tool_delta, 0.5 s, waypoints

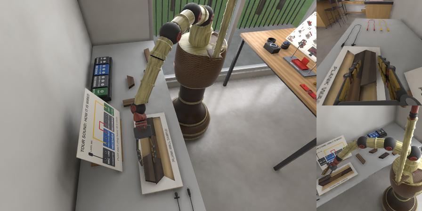R -53 880 358, 19 57 -80, -96 -4 -26, 58. Base. Camera 960, 0 77 64, 100 0 0

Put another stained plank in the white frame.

R451497378552497459506 B500500500
